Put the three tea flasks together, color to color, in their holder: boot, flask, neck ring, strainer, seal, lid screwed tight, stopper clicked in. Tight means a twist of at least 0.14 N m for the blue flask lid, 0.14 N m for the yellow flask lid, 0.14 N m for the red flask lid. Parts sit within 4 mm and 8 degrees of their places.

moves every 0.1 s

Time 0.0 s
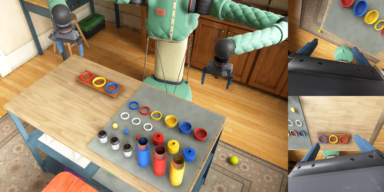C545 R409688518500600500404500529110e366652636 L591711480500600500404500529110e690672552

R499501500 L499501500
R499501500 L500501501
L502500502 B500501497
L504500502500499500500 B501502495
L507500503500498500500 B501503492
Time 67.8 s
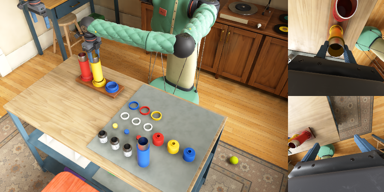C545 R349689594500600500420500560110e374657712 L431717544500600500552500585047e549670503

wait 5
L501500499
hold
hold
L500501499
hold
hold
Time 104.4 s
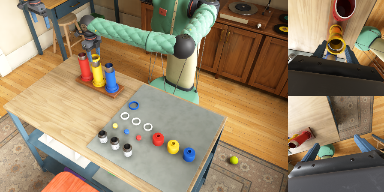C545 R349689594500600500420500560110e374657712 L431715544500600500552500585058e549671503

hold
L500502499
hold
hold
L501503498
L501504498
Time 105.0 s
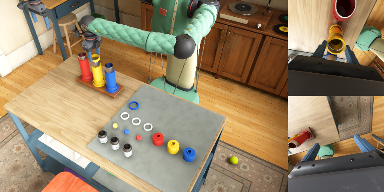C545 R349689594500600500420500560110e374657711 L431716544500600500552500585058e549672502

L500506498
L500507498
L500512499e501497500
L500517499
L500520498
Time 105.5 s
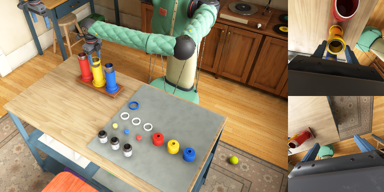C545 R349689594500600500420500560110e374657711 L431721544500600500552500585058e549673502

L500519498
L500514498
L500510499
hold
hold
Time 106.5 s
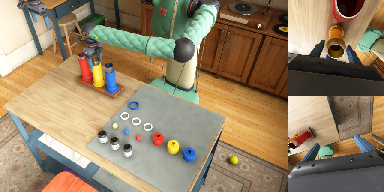C545 R349689593500600500420500560110e374657711 L431726544500600500552500585070e549676502

L501494499
L501485498
L502474496
L509467492500500500503
L519465487e518478495
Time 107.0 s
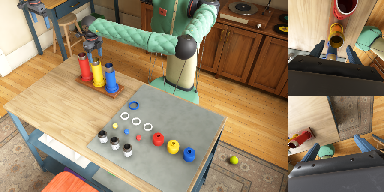C545 R348689594500600500420500560110e374657711 L434714543500600499552500585073e551672502

L530472480e529480491
L539486473e540488487
L542502469e546499485
L542513468e546506486
L539521468e544509488
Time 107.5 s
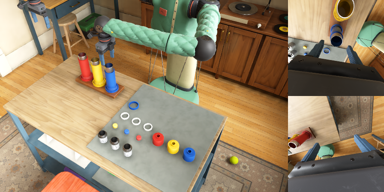C545 R349689593500600500420500560110e374657711 L454711529500600499552501585073e572669495

L538526468e543510490
L535529469e541510492
L534533469
L532536469
L530539469
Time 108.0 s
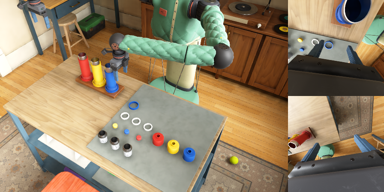C545 R349689594500600500420500560110e374658712 L472726514500600500552501585073e593678491

L528541470
L526543471e532516498
L523544472e529513499
L519543475e526512500
L516543478
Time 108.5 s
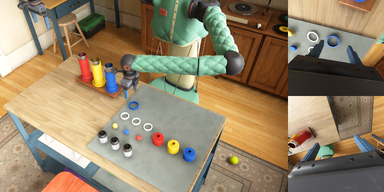C545 R349689594500600500420500560110e373658712 L484748501500600500552500585073e607687491

L511535483
L506526489
L503520495
L501512497
L500508499
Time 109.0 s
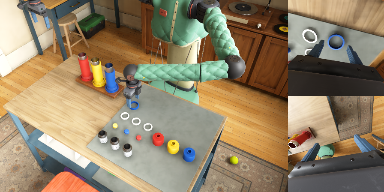C545 R349689594500600500420500560110e374658712 L487758497500600499552500585073e611693491

L500505499
hold
hold
L501506499
L501511499
L501516499
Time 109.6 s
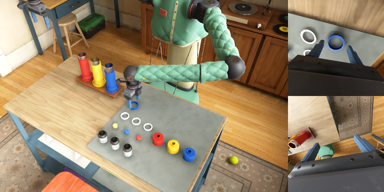C545 R349689594500600500420500560110e374658711 L487760497500600500552500585073e611695491

L500516498
L500513498
L500508499
hold
hold
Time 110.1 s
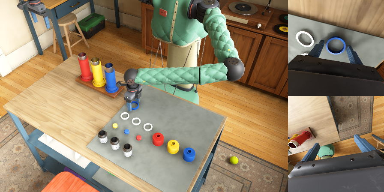C545 R349689594500600500420500560110e374658712 L487765497500600499552500585073e611697491

L500502499501500500477
hold
hold
hold
L500501498
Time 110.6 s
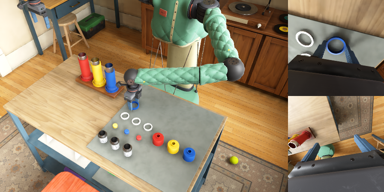C545 R349689593500600500420500560110e374658711 L487765497500600500552500585058e611697491

L500497498
L499490499
L496480503
L493470506500500500490e496482499
L489461510e492477499
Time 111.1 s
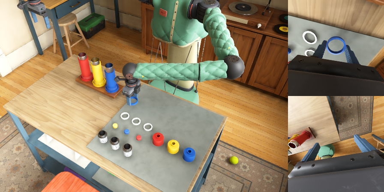C545 R349689593500600500420500560110e374658712 L485754499500600500552500585058e609693491

L485455514e488475499
L483454516e484474500
L482454518
L480454519
L479456520
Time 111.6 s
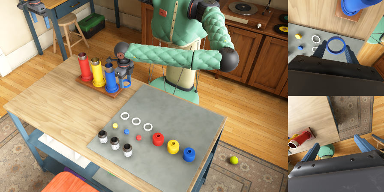C545 R349689593500600500420500560110e374659711 L476729508500600500552500585058e600682491

L476458523
L475460524e473473504
L472465527e468472506
L471470528
L471481528
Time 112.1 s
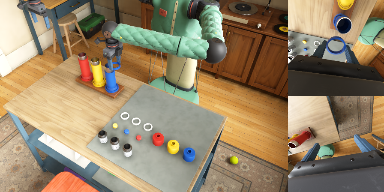C545 R349689594500600500420500560110e374658711 L461710523500600500552500585058e584671493

L473490525
L479503520
L486510514
L492513507
L496512503
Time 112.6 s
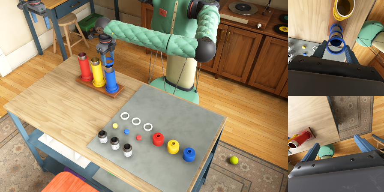C545 R349689593500600500420500560110e374658711 L453712531500600500552500585058e572671495

L498511501
L499509500
L500507499
L500506498e502495500
L500505498
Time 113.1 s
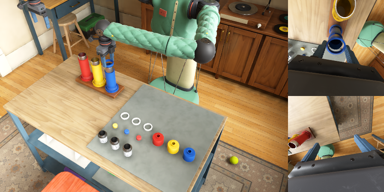C545 R349689594500600500420500560110e374658711 L452715531500600500552500585058e572672495

hold
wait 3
L500503498
L501504498
L501506498
L500508498
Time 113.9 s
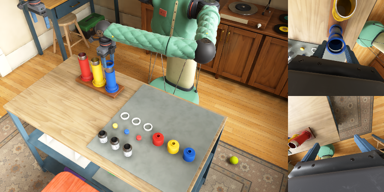C545 R349689594500600500420500560110e374658711 L453716531500600500552500585058e572673495

L500513498
L500517498
L500520499
L500519499
L500515499
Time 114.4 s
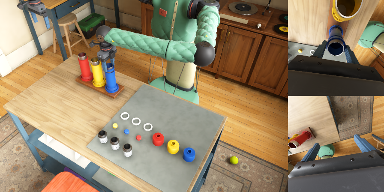C545 R349689593500600500420500560110e374658711 L453724531500600500552500585058e572677495

L500510498
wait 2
L500503499
hold
L500503499500500500512
hold
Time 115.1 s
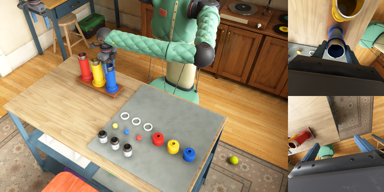C545 R349689593500600500420500560110e374658711 L452725531500600500552500585058e572678494

hold
hold
L500501498
L500496498
L500488499
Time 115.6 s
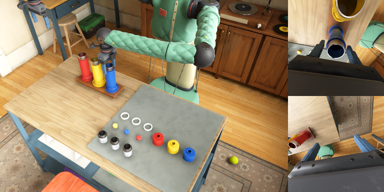C545 R349689593500600500420500560110e374658711 L452726531500600500552500585070e572678494

L501475498e502481501
L502465496500500500480e502475502
L504459490e505472502
L506463483
L506477468
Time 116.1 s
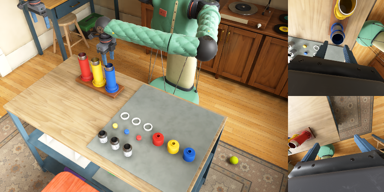C545 R349689594500600500420500560110e374658711 L454707528500600500552500585050e574669495

L505493454
L503507445
L499514444e508502498
L497519442
L496520443
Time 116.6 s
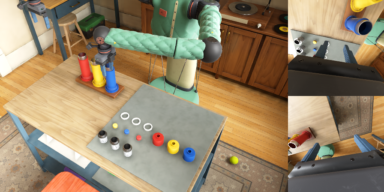C545 R349689593500600500420500560110e374658711 L455709502500600500552500585050e578671494

L496521443
L495521443e498505500
L494523443e496504501
L493524443
L493525445
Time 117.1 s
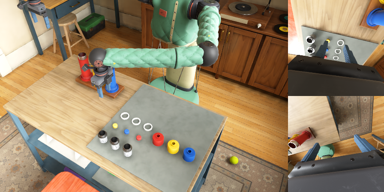C545 R349689593500600500420500560110e374659712 L453720473500600501552499585050e575677494

L494526446
L495528446e486509503
L494529448e484507505
L495528455e482507504
L496529462e484510504
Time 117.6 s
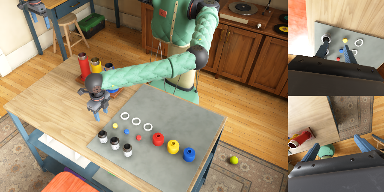C545 R349689594500600500420500560110e374659712 L451733447500600501552499585050e564683496

L498524472e492505503
L499522480e495507501
L499518487e500506500
L498514493e502502499
L500513495
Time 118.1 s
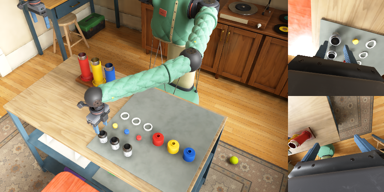C545 R349689593500600500420500560110e374658712 L451742438500600500552500585050e559688498

L500510497
L499507498
L500506499
L500505499
L500505498
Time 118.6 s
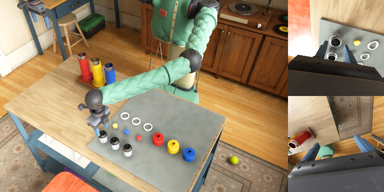C545 R349689593500600500420500560110e374658712 L451745437500600500552500585050e559689498

hold
hold
hold
L499505499
L499508499
L499513499
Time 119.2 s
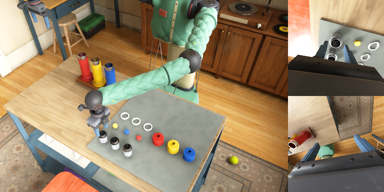C545 R349689594500600500420500560110e374658712 L450746437500600500552500585050e558690498

L500516498
L500516498
L500511498
L500506498
hold
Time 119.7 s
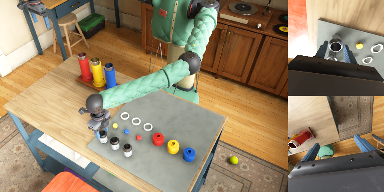C545 R349689593500600500420500560110e374658712 L450752437500600500552500585050e558693498

L500502498500500500474
hold
hold
hold
L500502499
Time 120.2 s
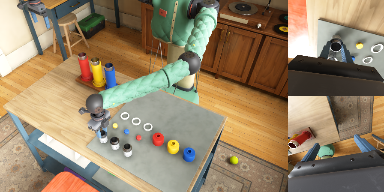C545 R349689594500600500420500560110e374658712 L450752437500600500552500585035e558693498

L500497499
L499491500
L496481508e509484497
L493474519e510480495
L489470531e511480496
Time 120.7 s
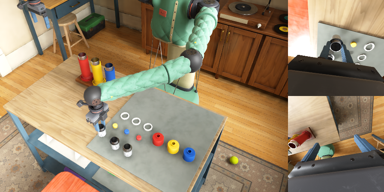C545 R349689594500600500420500560110e374658712 L448742443500600499552501585035e559688498

L487473540e510481497
L484474546
L485478547
L484478549
L484479548
